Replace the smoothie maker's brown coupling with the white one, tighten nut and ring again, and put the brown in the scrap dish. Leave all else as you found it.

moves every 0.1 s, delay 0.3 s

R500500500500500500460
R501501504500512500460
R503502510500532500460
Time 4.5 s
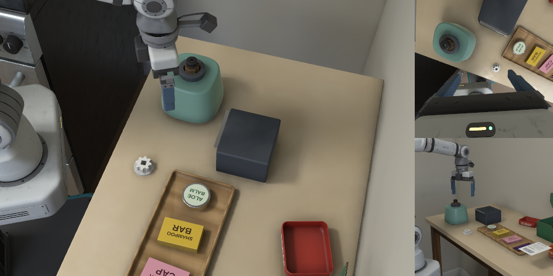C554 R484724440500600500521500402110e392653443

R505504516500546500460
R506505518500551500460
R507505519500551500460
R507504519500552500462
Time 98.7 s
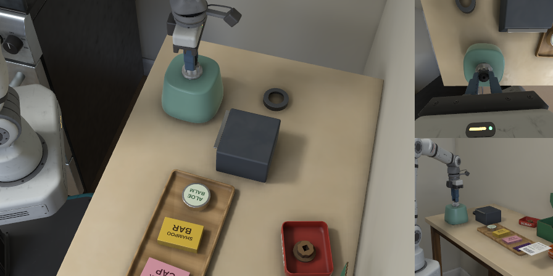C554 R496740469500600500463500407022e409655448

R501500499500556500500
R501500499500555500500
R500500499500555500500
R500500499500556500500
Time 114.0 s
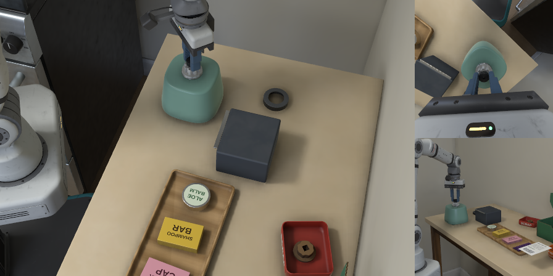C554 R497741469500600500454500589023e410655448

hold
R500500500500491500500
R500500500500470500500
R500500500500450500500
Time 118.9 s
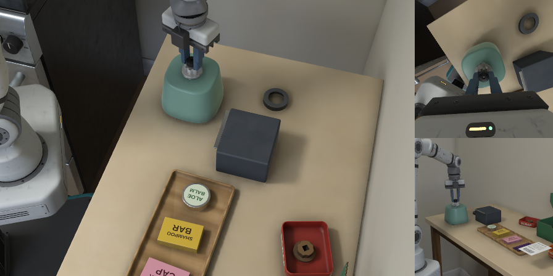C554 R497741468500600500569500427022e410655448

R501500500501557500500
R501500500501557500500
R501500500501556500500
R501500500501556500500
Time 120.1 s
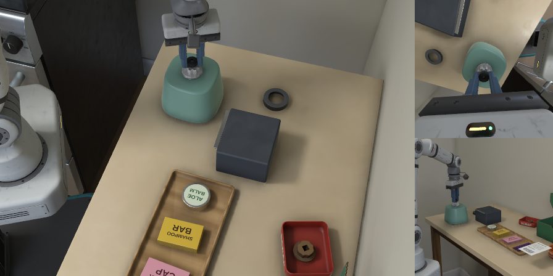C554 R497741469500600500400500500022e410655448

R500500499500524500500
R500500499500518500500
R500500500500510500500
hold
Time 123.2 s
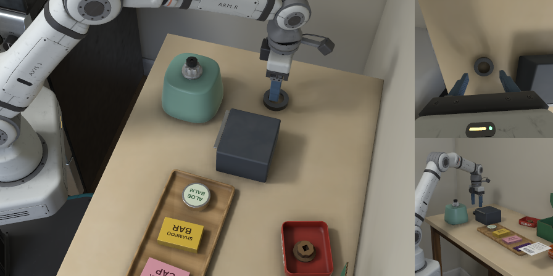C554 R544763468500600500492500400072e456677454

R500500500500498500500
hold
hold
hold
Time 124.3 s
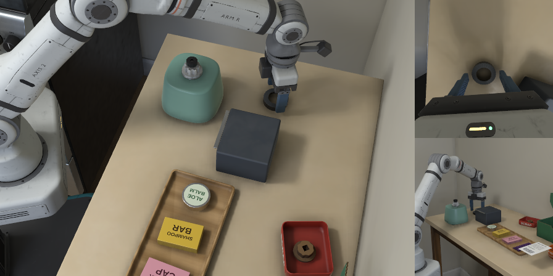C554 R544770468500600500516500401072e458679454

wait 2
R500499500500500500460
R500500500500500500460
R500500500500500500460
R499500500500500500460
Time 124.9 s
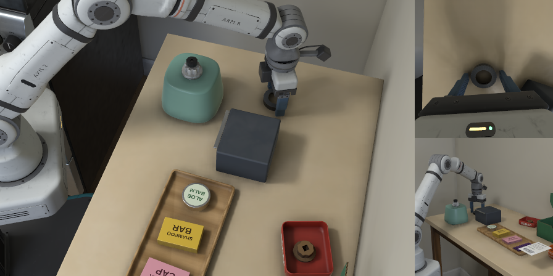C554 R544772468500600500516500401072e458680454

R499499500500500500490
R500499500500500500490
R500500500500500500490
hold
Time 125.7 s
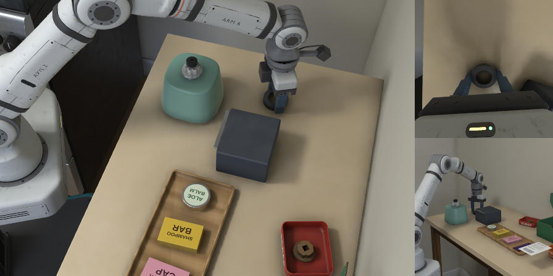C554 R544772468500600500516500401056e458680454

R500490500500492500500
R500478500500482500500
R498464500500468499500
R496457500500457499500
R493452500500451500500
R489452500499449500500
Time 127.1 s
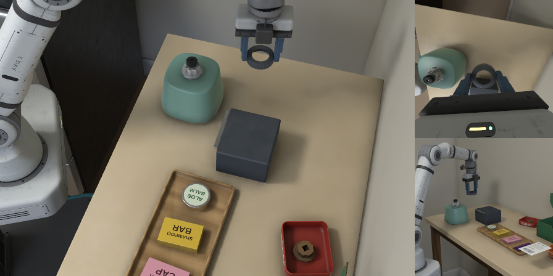C554 R529734469501600500599499514056e435663451

R452502501500449500500
R454505500500449500500
R466509500500450500500
R479512500500453501500
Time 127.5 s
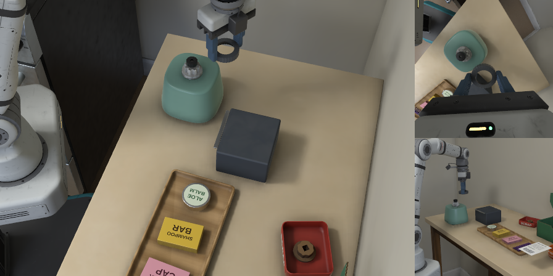C554 R509731469500600500566500575056e417656449

R492510500500469501500
hold
R500500500500498500500
hold
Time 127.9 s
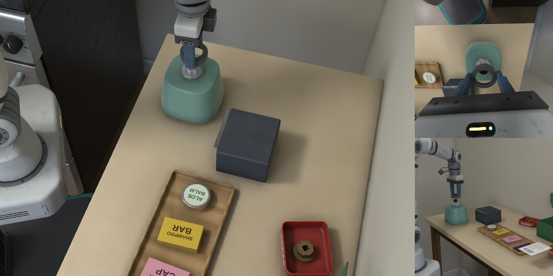C554 R497735468500600500506500600056e409655447

hold
hold
hold
R500501500
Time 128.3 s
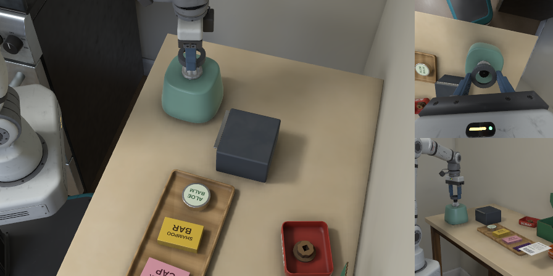C554 R497736468500600500501500600056e409655447

R499503500
R499505500
R499506500
R500506500
R500506500
R500506500
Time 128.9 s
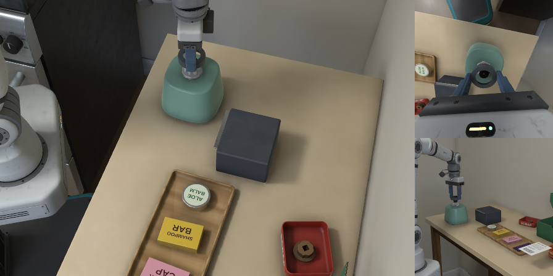C554 R496737469500600500501500600056e409655447

R500506500
R500505500
R500505500
R500506500
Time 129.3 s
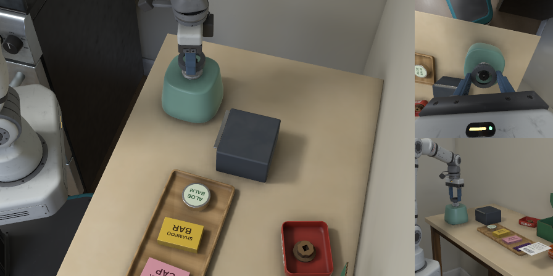C554 R496740469500600500501500600056e410655448

R500506500
R500506500
R500506500
R500506500
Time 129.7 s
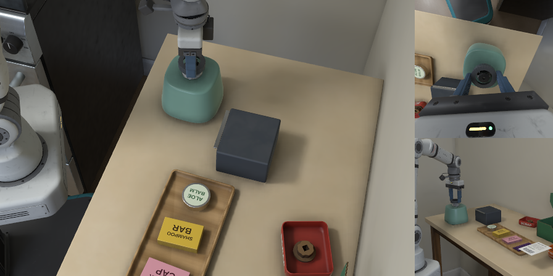C554 R496742469500600500501500600056e410655448

R500506500
R500506500
R500506500
R500504500
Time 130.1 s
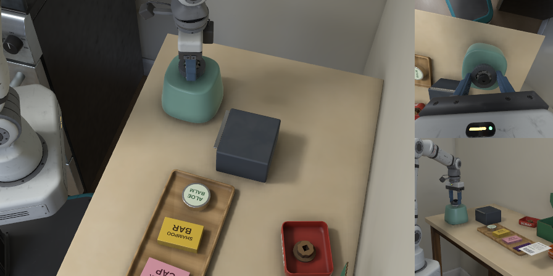C554 R497745469500600500501500600056e411655448

hold
hold
R500502500501523500500
R500502500501546500500
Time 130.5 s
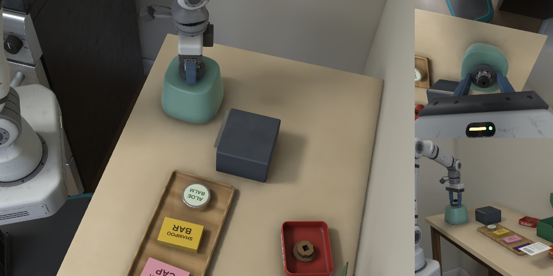C554 R497746469500600500501500600056e412655448

R500502500500559500500
R500502500500560500500
R500502500500560500500
R500502500500560500500
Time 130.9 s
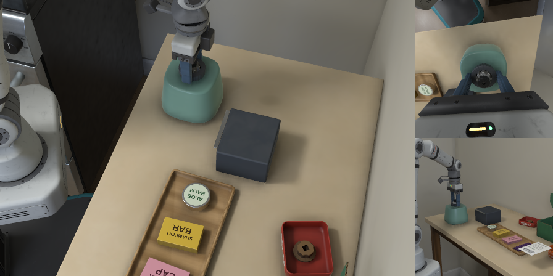C554 R497746469500600500548500587056e412655448

R500502500500560500500
R500502500500561500500
R500502500500561500500
R500502500500560500500
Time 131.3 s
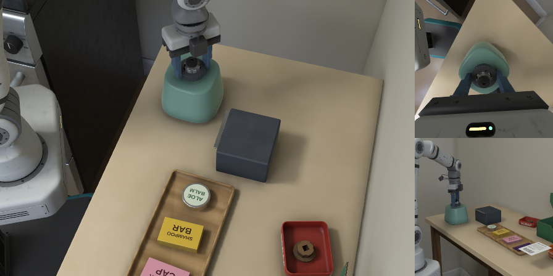C554 R497746469500600500597500524056e412655448

R500502500500560500500
R500502500500560500500
R500502500500561500500
R500502500500561500500
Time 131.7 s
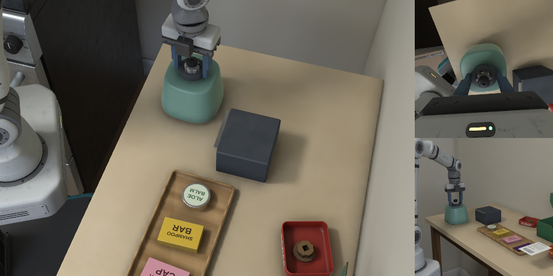C554 R497746469500600500583500445056e411655448

R500502500500560500500
R500502500500560500500
R500502500500560500500
R500502500501561500500
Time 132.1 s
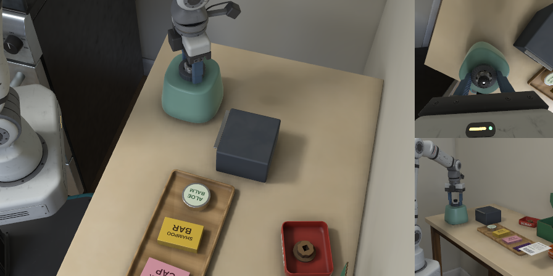C554 R497746469500600500516500401056e411655448

R500502500501561500500
R500502500500561500500
R500502500500560500500
R500502500501560500500
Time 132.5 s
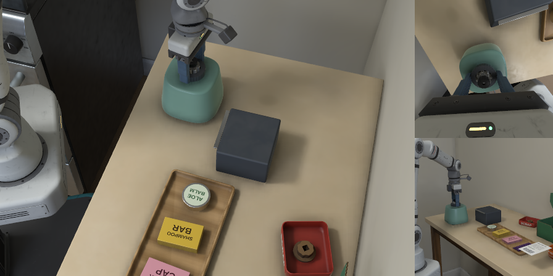C554 R497746468500600500438500422056e411655448

R500502500501560500500
R500502500500561500500
R500502500500561500500
R500502500501560500500
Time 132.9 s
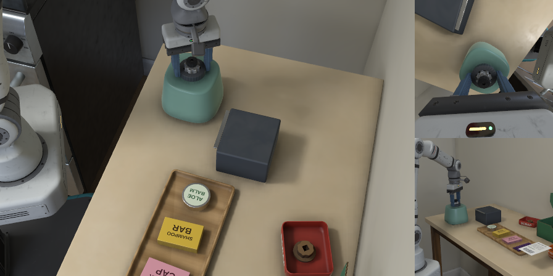C554 R497747468500600500400500493056e412655448

R500502500500560500500
R500502500500557500500
R500502500500538500500
hold
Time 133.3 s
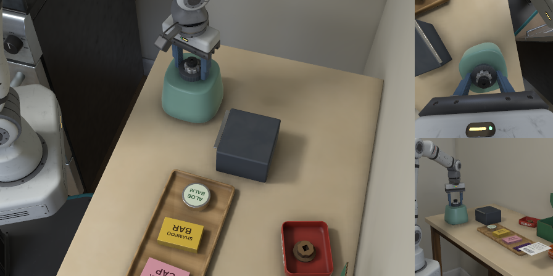C554 R497747468500600500427500568056e412655448

hold
hold
R500500500
hold
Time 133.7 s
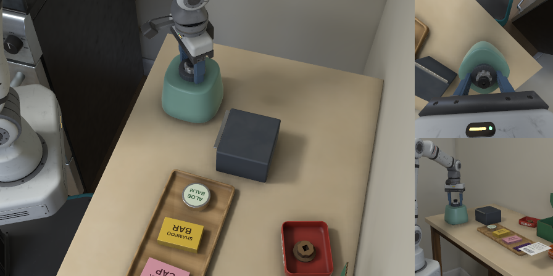C554 R497747469500600500453500588056e412655448

hold
hold
R500500500500500500510
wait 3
R500500500500492500500
R500501500500471500500
R500501500500451500500
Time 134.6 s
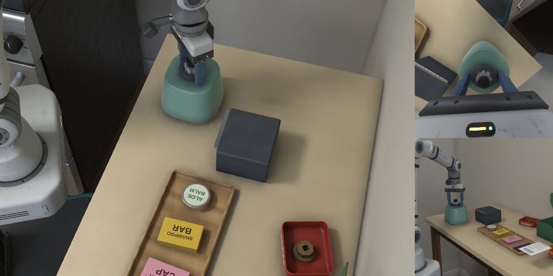C554 R497747469500600500453500588066e411655448

R500501500500441500500
R500500500500440500500
R500500500500440500500
R500499500500440500500
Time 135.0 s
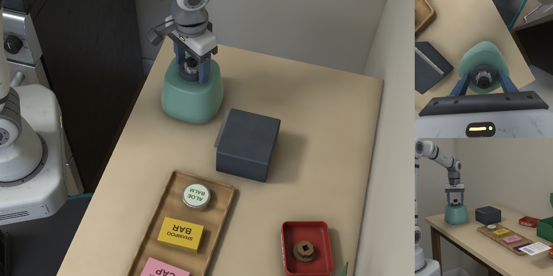C554 R497747469500600500419500559066e412655448

R500499500500439500500
R500499500500439500500
R500500500500440500500
R500500500500440500500
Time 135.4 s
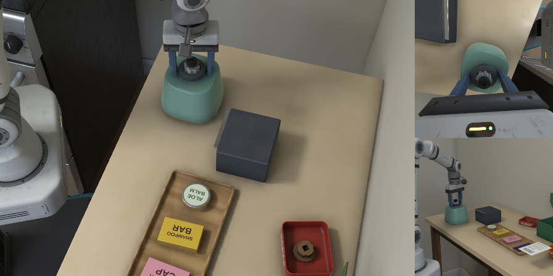C554 R497747469500600500402500479066e412655448

R500500500500440500500
R500500500500440500500
R500500500500440500500
R500499500500439500500
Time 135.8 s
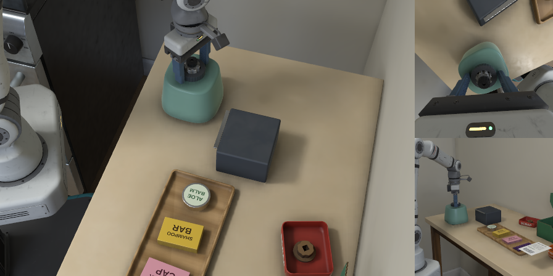C554 R497747469500600500450500413066e412655448

R500499500500439500500
R500499500500440499500
R500500500500440499500
R499500500500440500500
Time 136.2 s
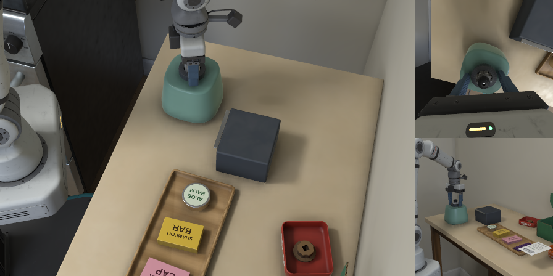C554 R497747469500600500531500405066e412655448

R500500500499439500500
R500500500500448500500
R500499500500470500500
R500500500500490500500
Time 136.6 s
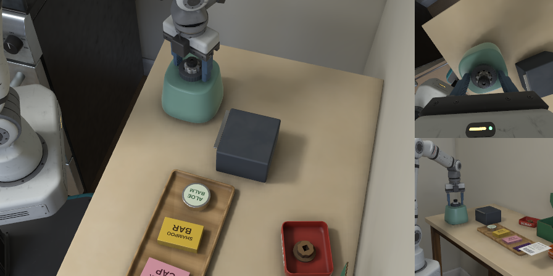C554 R496747469500600500591500459066e412655448

R500500500
hold
R500499499500500500460
R500500500500500500460
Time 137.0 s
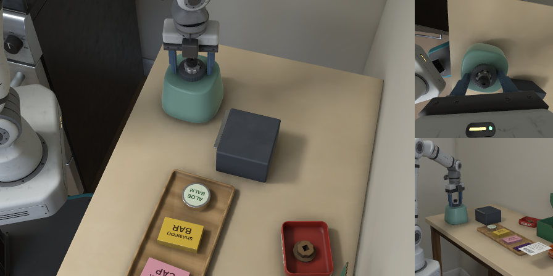C554 R497747469500600500600500496066e412655448

R500500500500500500460
R500500500500500500460
R500500500500501500490
R500500500500518500490
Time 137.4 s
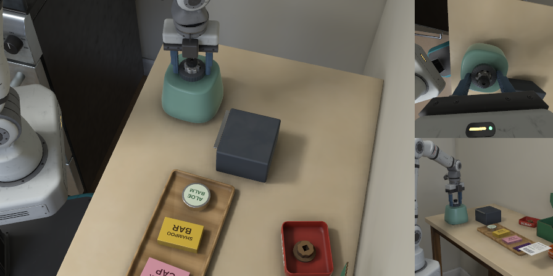C554 R497747468500600500600500496058e412655448

R500500500500539500490
R500500500500553500500
R500500500500556500500
R500500500500557500500
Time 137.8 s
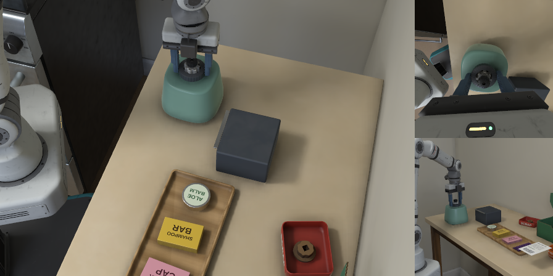C554 R497747468500600500596500471057e412655448

R500500500500557500500
R500500500500557500500
R500500500500557500500
R500500500500557500500
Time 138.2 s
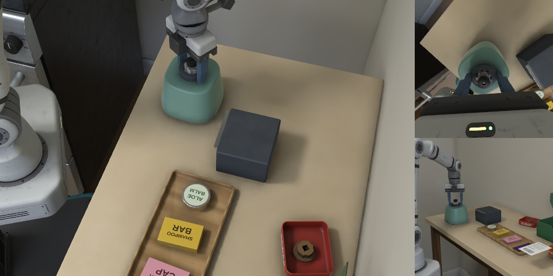C554 R497747469500600500548500412057e411655448

R500500500500557500500
R500500500500557500500
R500500500500557500500
R500500500500557500500
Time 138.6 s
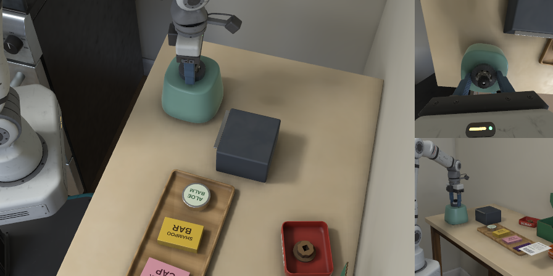C554 R497747469500600500471500404057e411655448

R500500500500557500500
R500500500501557500500
R500501500501556500500
R500501500500552500500
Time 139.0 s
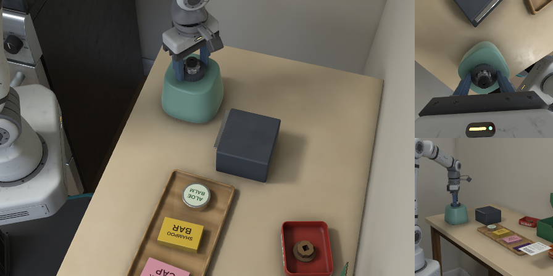C554 R497747469500600499412500453057e411655448

R500502500500547500500
R500502500500540500500
R500502500500533500500
R500502500500524500500
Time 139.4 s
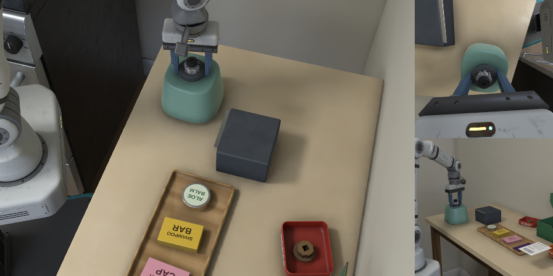C554 R497747469500600500403500523057e412655448

R500502500500518500500
R500502500500511500500
hold
hold
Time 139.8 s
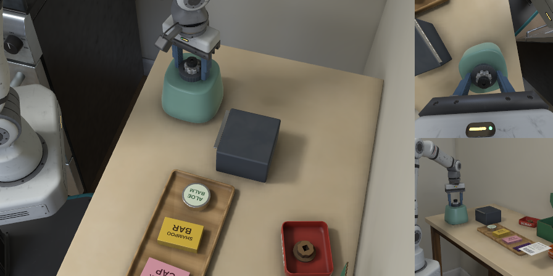C554 R497747469500600500417500555057e412655448

R500500500500500500500
hold
hold
hold
R500500500500500500513
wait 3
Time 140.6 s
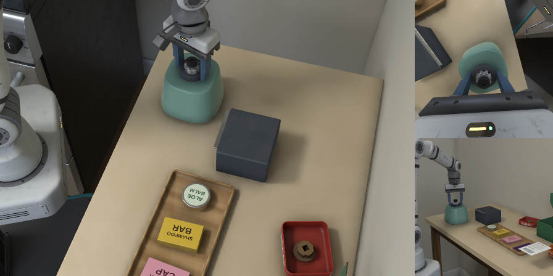C554 R497747469500600500418500558057e412655448

hold
R500497500500501500500
R500493500500502500500
R499485500
R499476500
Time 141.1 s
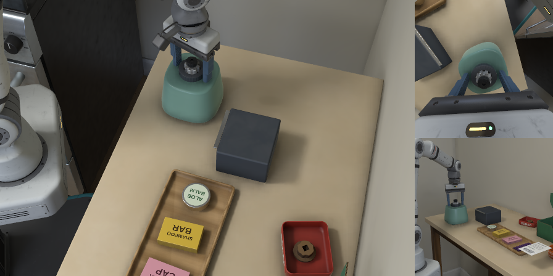C554 R497747469500600500418500558070e412655448

R499467500
R500461500
R500464500
R500473500
